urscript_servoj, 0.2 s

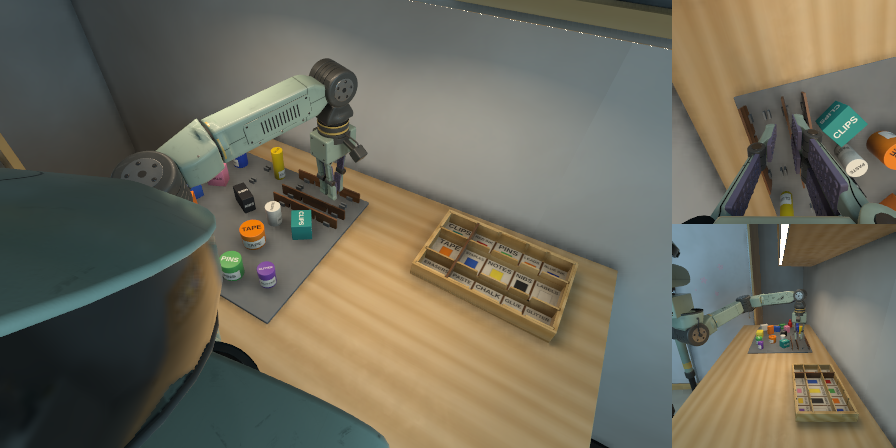R joints -51 104 83 83 76 98 81, 787 76 94, 0 0 -100, -90 43 0, 19. Torso joints 568. Base. Camera 143 -173 677, 65 25 -71, 35 -94 0
servoj([-0.8852, 1.8202, 1.4513, 1.4479, 1.3336, 1.7150, 1.4183])
rq_move(215)
set_torso([0.568])
set_base([0.000, 0.000, 0.0000])

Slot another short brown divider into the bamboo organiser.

servoj([-0.9206, 1.8215, 1.4634, 1.4094, 1.3367, 1.7124, 1.3459])
